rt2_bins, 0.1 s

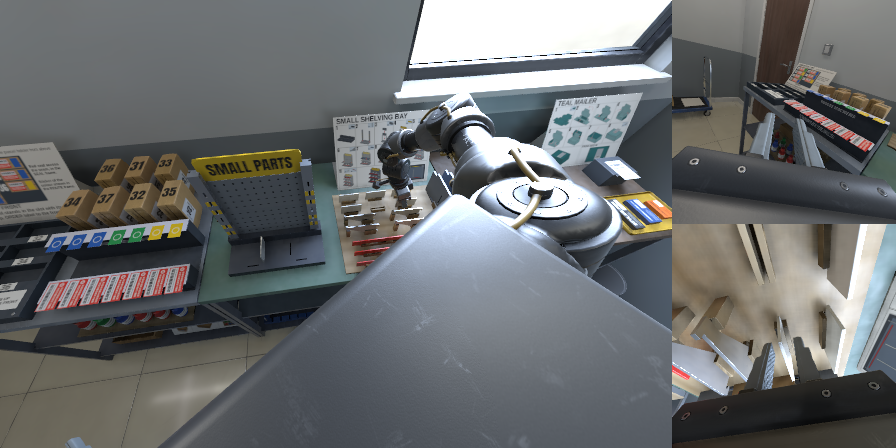R 390 -660 50, -19 -29 -94, 85 -53 0, 26. L 348 406 195, 96 29 0, 29 -96 0, 26. Base. Head -41 56. Camera 104 -47 794, 43 -37 -83, -65 -76 0

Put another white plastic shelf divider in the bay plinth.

0 128 128 128 128 128 128 255 128 128 128 128 128 128 196 128 128 128 128 128
